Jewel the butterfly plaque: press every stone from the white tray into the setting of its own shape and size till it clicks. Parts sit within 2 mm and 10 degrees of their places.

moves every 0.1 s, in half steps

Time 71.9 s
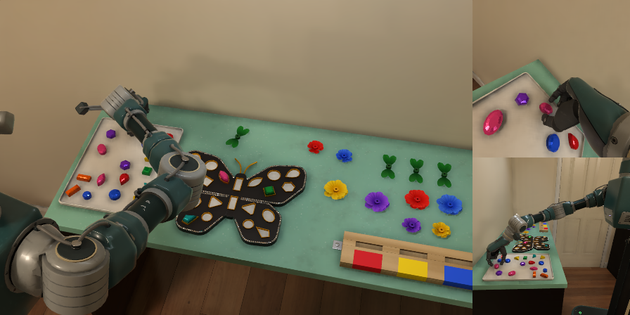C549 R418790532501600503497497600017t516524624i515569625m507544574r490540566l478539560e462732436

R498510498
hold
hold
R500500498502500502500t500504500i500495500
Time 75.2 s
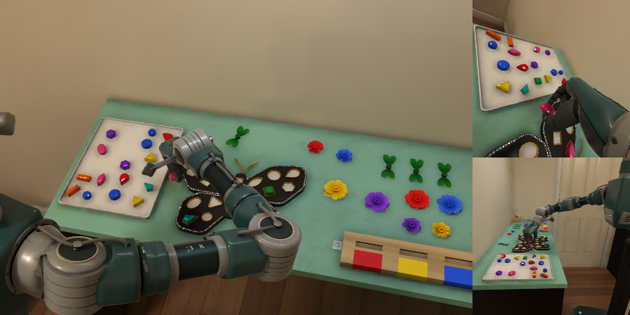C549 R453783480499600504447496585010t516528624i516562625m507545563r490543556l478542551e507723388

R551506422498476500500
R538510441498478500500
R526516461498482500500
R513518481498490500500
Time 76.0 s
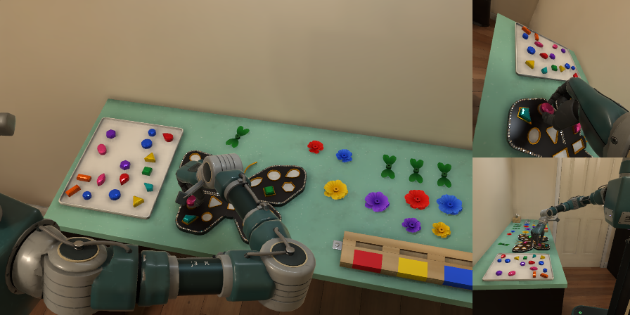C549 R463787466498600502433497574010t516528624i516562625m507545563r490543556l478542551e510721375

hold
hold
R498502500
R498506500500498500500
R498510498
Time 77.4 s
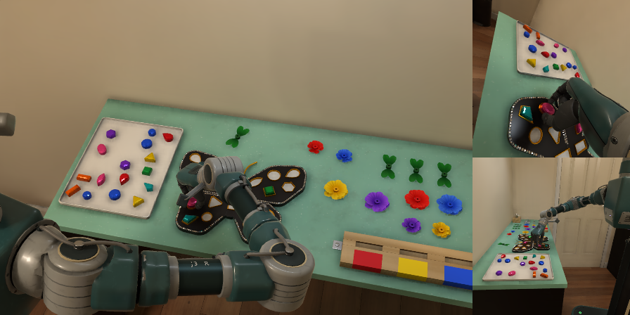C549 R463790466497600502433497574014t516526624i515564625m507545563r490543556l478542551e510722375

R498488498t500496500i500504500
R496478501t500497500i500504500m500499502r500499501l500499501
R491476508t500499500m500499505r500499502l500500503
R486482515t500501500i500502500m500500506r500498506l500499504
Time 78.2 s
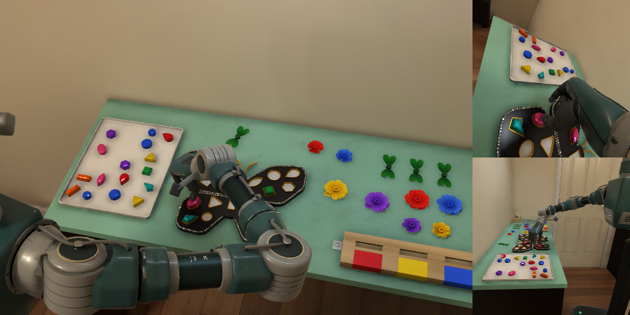C549 R459786471497600502433497574017t515524624i516570626m506544573r490540565l479539558e509722380

R498516500m500500502r500500502l500500501
R498520498
R498524498
R500526498
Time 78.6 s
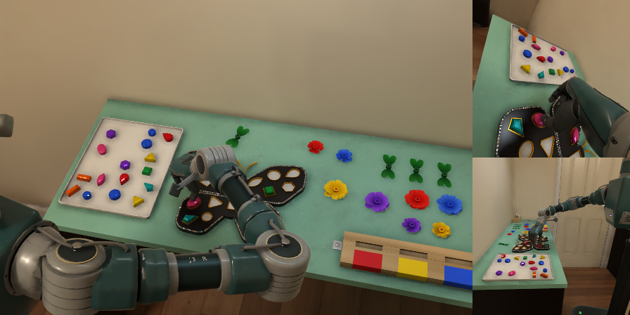C549 R459786471498600502433497574018t516523624i516570626m506544574r490540566l478539559e509722381

R499526496t499501501
hold
Rt498501501
hold
R497522496t497498501i499502500e499504496
R497508496e503494493
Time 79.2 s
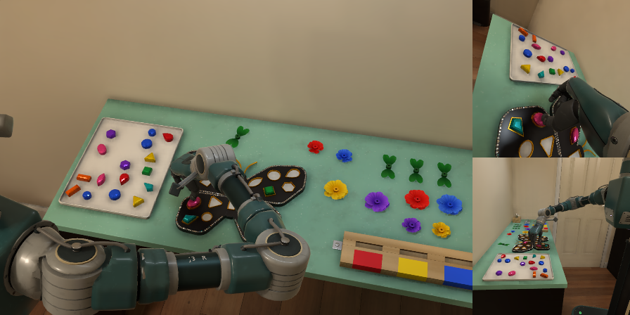C549 R459786471498600501433498574018t516524624i515571626m506544574r490540566l478539559e509722381

R493492497502502502500t497497501
R479484506502504502500
R460478513502506502500t500498500
R437484523502508500500t501500499
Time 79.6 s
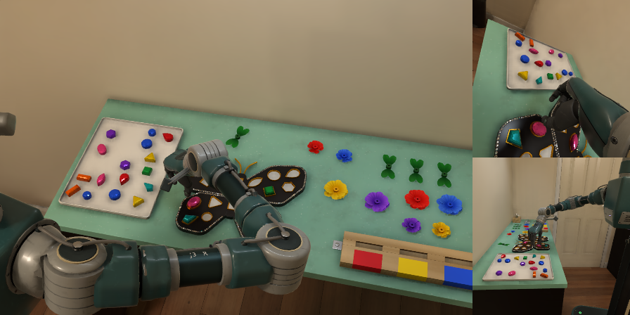C549 R454783473498600502436497576021t514521625i515571626m506544574r490540566l478539559e509721383

R424490530502508500500
R415496535500508500500
R415498535500508500500t501500500
R413500536502508498500
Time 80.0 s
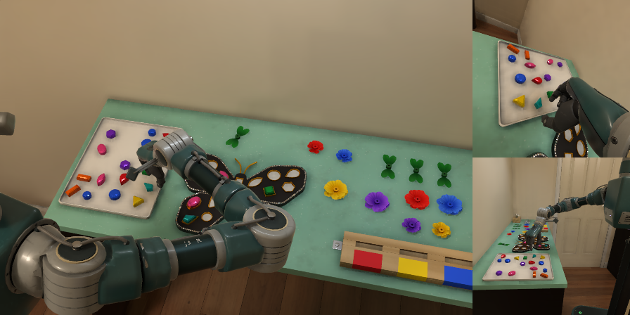C549 R438783480498600502440497580021t514522624i515571626m506544574r490540566l478539559e504724395

R415500535502510498500
R418502533500510500500e458518564
R426508529500508500500
R441514522502506500500
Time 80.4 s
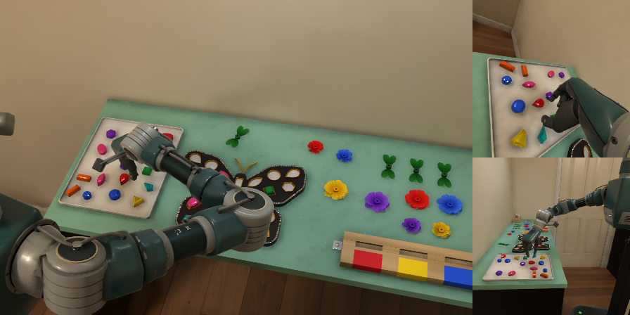C549 R420784488498600502446497584021t515522624i515571626m506544574r490540566l478539559e495729409

R462522515502506500500
R481528507
R494532501
R498528498
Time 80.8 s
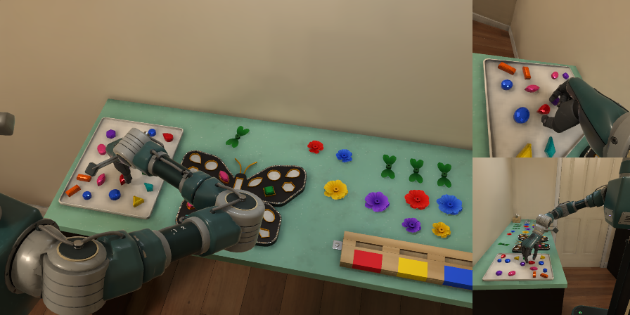C549 R416789489498600503447497585021t515522624i515571626m506544574r490540566l478539559e491733412

R498520498
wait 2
R498502498
hold
Rt500503500i500496500
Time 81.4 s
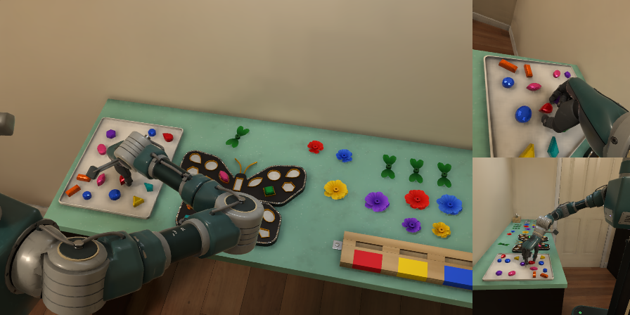C549 R416792489499600503447497585020t515522624i515571626m506544574r490540566l478539559e490735411

Rt500505500i500494500
Ri500494500
R498502500t500505500i500494500
Rt500505500i500494500
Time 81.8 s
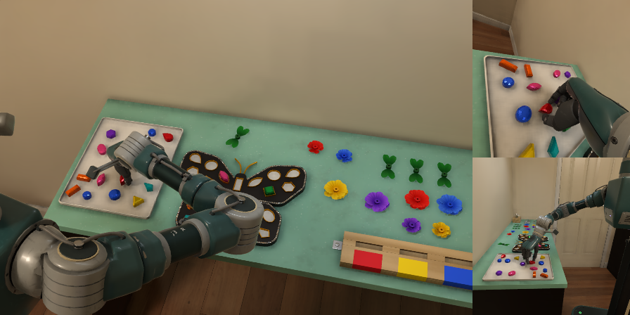C549 R416792489499600503447497585013t515526625i515564626m506544574r490540566l478539559e490735411

Rt500505500i501494500
Rt500503499i500496499
Rt500508498i501493498m500500499r500500499l501500499
Rt501512497i502489496m500500497r500500497l501500497
Rt501513496i502489496
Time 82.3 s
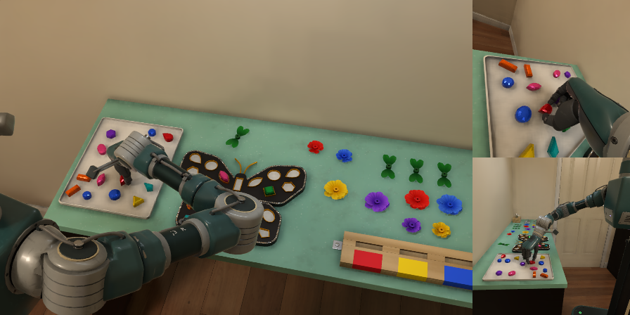C549 R416792489499600503447497585011t515526625i515561626m506544573r490540565l479539558e490735411

Rt501514497i502488497m500500497r500500497l501500497
Rm500500497r500500497
Ri502488496m500500497l500500498
Rm500500497r500500497l500500498
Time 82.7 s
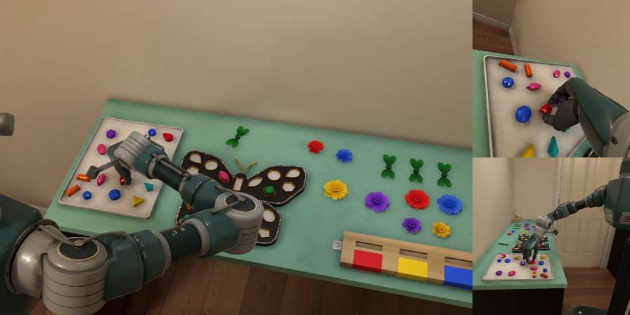C549 R416792489499600503447497585011t515527625i516562626m506544569r490540561l479539555e490735411

hold
R498498498m500500497r500501497l500501498
R498486498500498500500
R500470500500494500500t501511497i501490497m500500497
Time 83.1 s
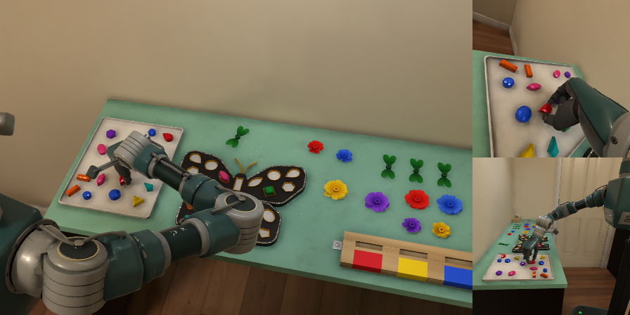C549 R416791489499600503447497585011t515527625i516562626m506544566r490541558l479540552e491734411

R515462505500482498500t501508498i500493498m500501498r499501499l500501499
R532464511500470498500t501507499i500494499m500500499r499502500l500501500
R549474516500464500500m500500501r500501501l500500501
R562484520500464502500m500499502
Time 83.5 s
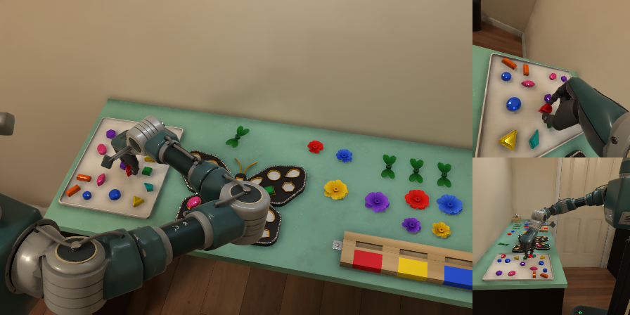C549 R423784491499600502432497573011t515527625i515563626m507544564r490542558l478541552e494726412

R569492522500464502500r500500501
R573496522500462500500t500508498i501491497m500500501
R571498522500462500500t501509498i502490497m500501500r500500499
R571498522500462500500t501510497i502489496m500501499l500501499
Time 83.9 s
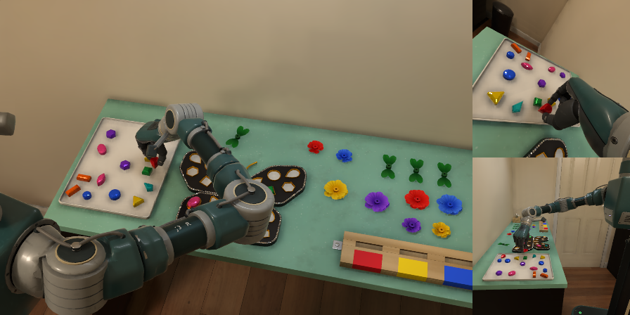C549 R439783496497600502415497552011t516527625i515562626m507544565r490542558l478541553e495725411

R571498522500462500500t501512497i502488497m500501498r500501498
R571500522500462498500i502487496l500501499
R567502523500462498500t500513496
R560504520502464498500m500500499
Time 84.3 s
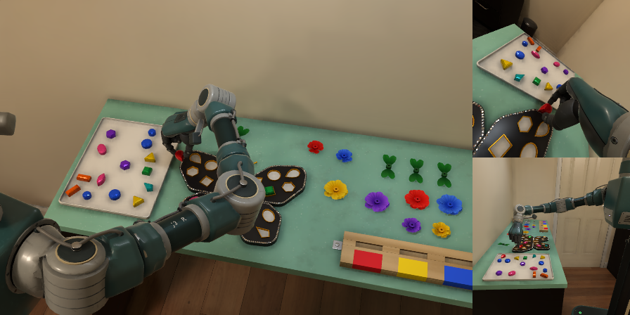C549 R455783501496600500404496526011t516528625i516562626m507545564r490543557l478542552e489725418

R545510514502468500500t500512497i501489496
R530514509500474500500i502488496l501500499
R513516504500484498500i502489496r500500499
R502514500t501510497i502490497
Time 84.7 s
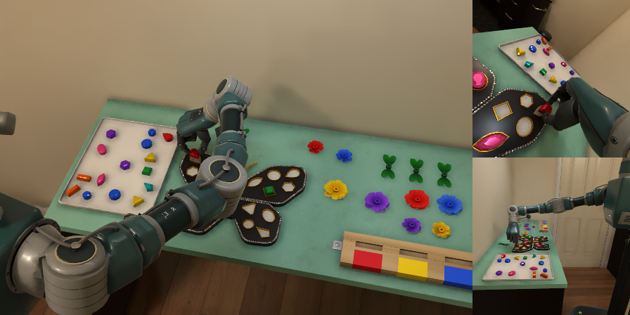C549 R462786504495600500400495509011t515527624i516562626m507545563r490543556l478542551e482725426

R499512496t501509498i501491498
R497508496t500506499i500494499m500500501r500500501l500500501
R496504499m500499502r500500502l500499502
Rm500499503r500499502
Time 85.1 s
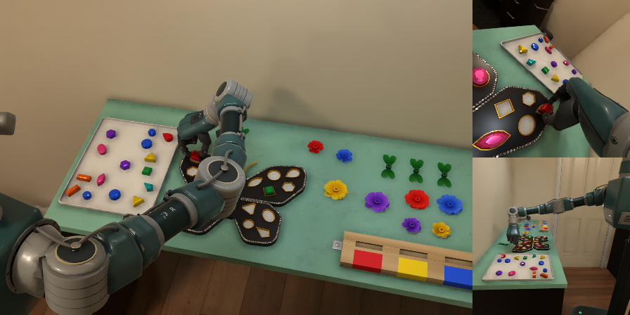C549 R462788503496600500400496507011t515527625i515562626m507545564r490543557l478542552e481726426

Rr500499502l501499502
hold
hold
hold
R498502498500498500500
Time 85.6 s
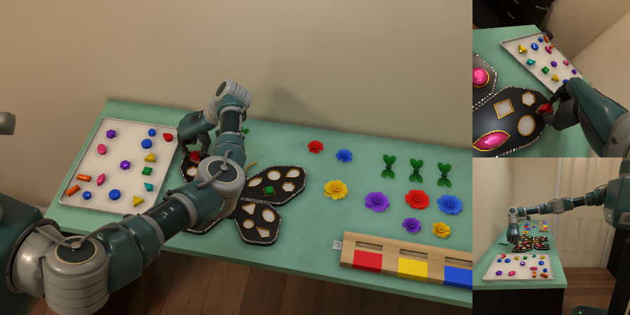C549 R462788504496600500400496507011t515527625i515562626m507544566r490542559l479541553e481726426

R498504498500496500500
R496506499
R497508496
hold
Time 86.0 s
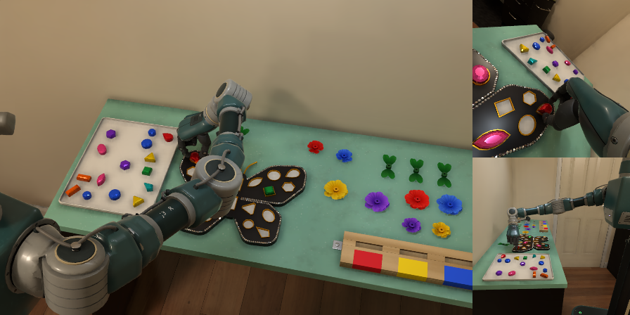C549 R462790503496600500400496506011t515527625i515562626m507544566r490542559l479541553e480726427

R498504498t500507499i501493498m500500501
Rt501508498i501492497
R498502498t501510498i502491497m500501499r499501499l500500499
Rt501508498i501493498
Rt500502500i500497500m500500499r500500499
R498500498t500499500i499500500m500499501r501499501l500500501
Rt500498500i500501500
R498500498t500498500i500502500
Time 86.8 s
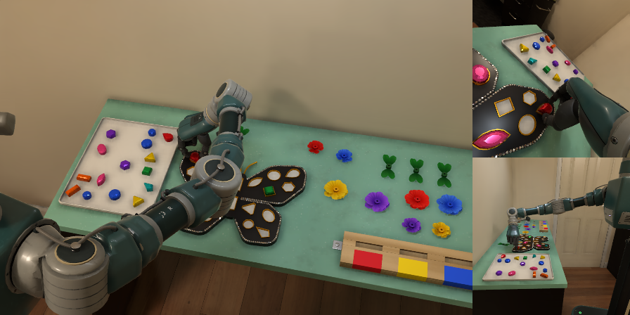C549 R462790504496600500400496506012t515526625i515563626m507544566r490542559l478541553e479726427

R497498496t500497500i500502500e499494504
R497494496t500495500i500507500m500500501r500500501l501500501e501490504
R498486498m500500504r500499503l500500502
R496478499t500499500m500500505r499499505l500500503
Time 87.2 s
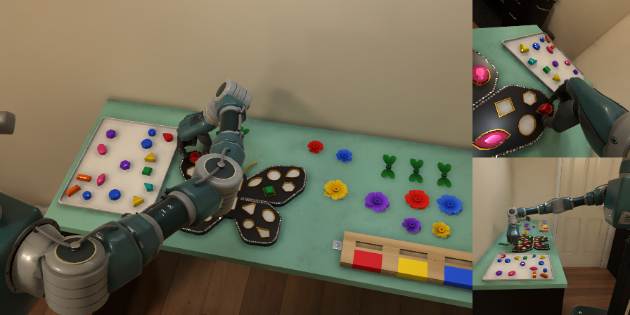C549 R462789503496600500400496506020t515521625i515569626m507544568r491541561l479540555e480725427

R487476498t500502500m499500505
R479482496m499499503l500500502
R473490497m500500502r500500502
R471498499m500500502l500500501
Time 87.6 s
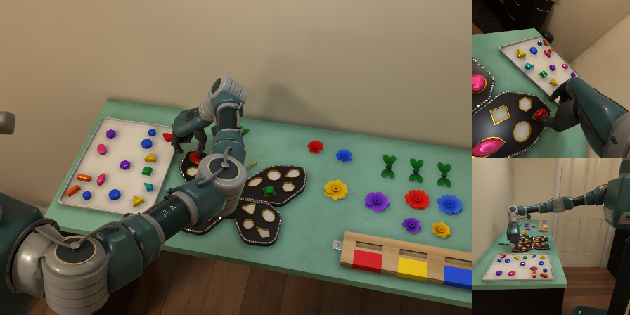C549 R459785503496600500400496506019t515523625i515571626m506543573r490540565l478540558e482724426

R480508500
R489514498l500499501
R498516498
R497520496
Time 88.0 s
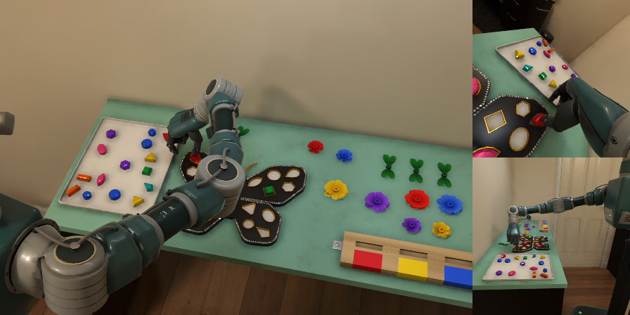C549 R456786503497600501400497506019t515523624i515571626m506543574r490540566l478540559e481725426

R497524496i500499499l501500501
R497526496
Rl501500501
R497526496
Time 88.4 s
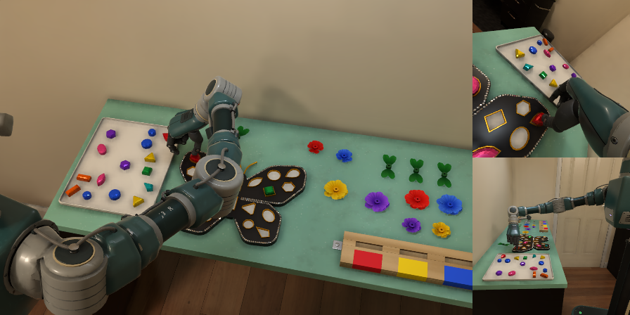C549 R456786504498600501400498506018t516524624i516570625m506543574r490540566l479540560e481725427

hold
hold
R497506494498500502500
R493490493498502502500t499502500i500497500m500500499l500500499
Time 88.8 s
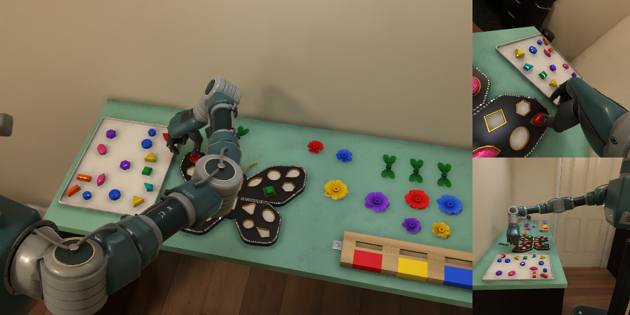C549 R456786503498600500400498506018t515524624i516570625m506543574r490540566l479539560e481725427

R478482490501508504500t500507499i500493499m500500497r500500497l500500498
R456476481501512504500t501511498i501489498m500500497l500500497
R436482473500516502500t500498500i500503500m500500502r500500501l500499501e531500470
R422492471500516500500m500500502l500500502
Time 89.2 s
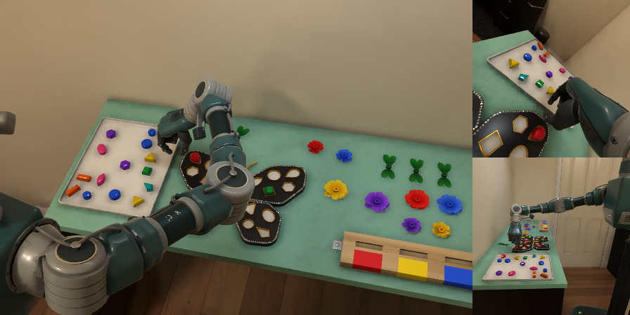C549 R448783500497600500401497514007t516531623i516563624m506543572r490540564l479539558e487725421

R418500470500516500500m500500502l500500502
R422508473500516502500i499502501
R441516478500514502500
R461522485500512500500
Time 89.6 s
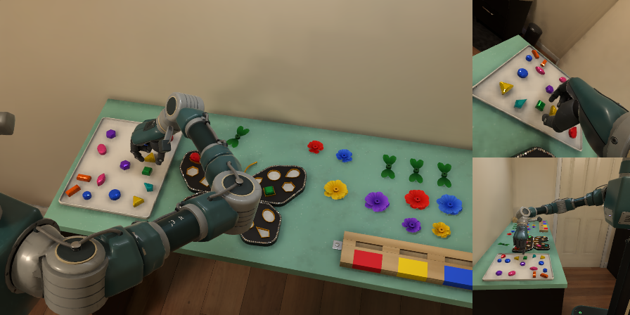C549 R433785495497600500403497525017t515524624i515570626m506543574r490540566l478539560e489727417

R480528491
R491532497
R498528500
R498518500
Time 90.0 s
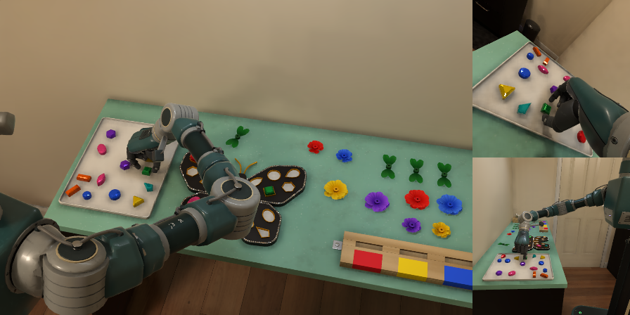C549 R431791494497600500404497528017t515524624i515570626m506543574r490540566l478539560e488730417

R498510498
R498502498502500500500
R498500498
Rt500499501
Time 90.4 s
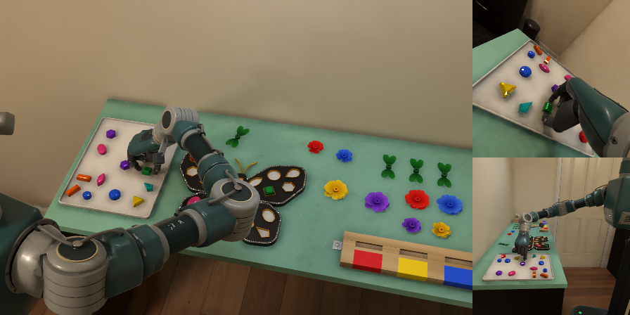C549 R431792494497600501404497528017t515524624i515570626m506543574r490540566l478539560e488731416

Rt500502501i500496500
Rt500504501i500494500
Rt500506500i500494500
Rt500507500i500494500
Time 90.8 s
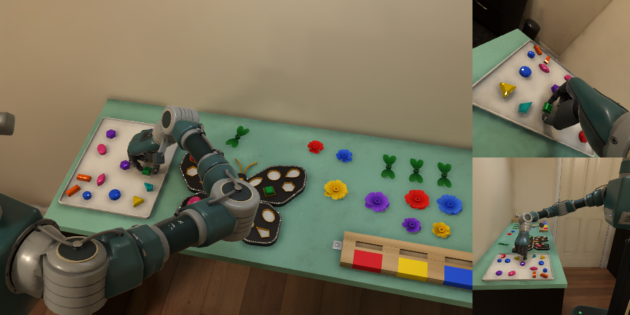C549 R431792494497600501404497528011t515528625i515564626m506543574r490540566l478539560e488731416

Rt500507500i501494500
Rt500507500i501493500
Rt500506498i501495498
Rt500510496i501491496m500501498r500500498l501500498
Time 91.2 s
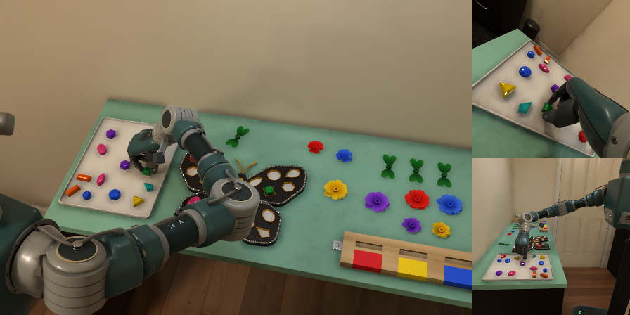C549 R431792494497600501404497528008t515529625i516562626m506543574r490540566l478539560e488731416

Rt501514495i502488495m500500497r500500497
Rm500500497r500500497l501500497
Rt502513497m500500497r500500497
Rm500500497r500500497l501500498
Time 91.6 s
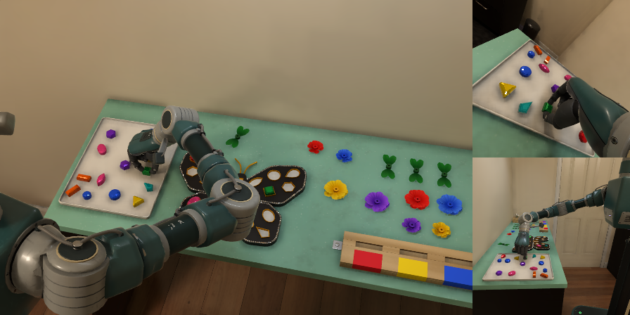C549 R431792494497600501404497528007t515530625i516561625m506544570r490540563l479539557e488731416

Rm500500497r500500497l500500498
R498498498
R498484498500502500500m500500497r500501497l500500498
R502468498500504500500e512480498
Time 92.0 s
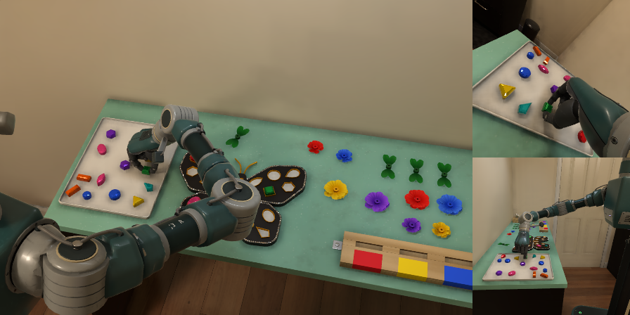C549 R431790494497600501404497529007t515530625i516561625m507544566r490540559l479539554e489730416

R521460492500512500500m500500497r500501497l500501498e524474486
R542464487500518500500e535478468
R566474480500522500500e542484450
R583486473500522500500m500501498r499501499l500501499e543488444
